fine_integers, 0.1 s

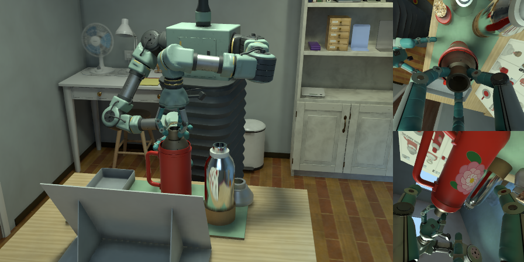R 433 51 177, 89 46 0, -46 89 0, 142, tips 0 -83 146, 70 40 147, -70 40 147. L 531 81 275, 0 0 -100, 49 87 0, 38, tips 0 26 146, 24 -12 146, -24 -14 146. Base. Camera 1710 600 778, -87 -33 -36, -35 94 -1
43332,5125,17658,-3819,15409,3742,14210,0,-8328,14583,6993,4050,14675,-6982,4019,14734,53141,8101,27467,-7989,-30351,53,3801,0,2621,14563,2392,-1244,14613,-2426,-1366,14604,0,0,0

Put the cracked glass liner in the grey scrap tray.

44004,3671,22439,-5022,15167,4940,14210,0,-8441,14541,7268,4229,14560,-7297,4229,14579,53110,8022,31894,-7986,-30372,65,2301,0,240,13380,-898,437,12566,849,427,12557,-3,13,1
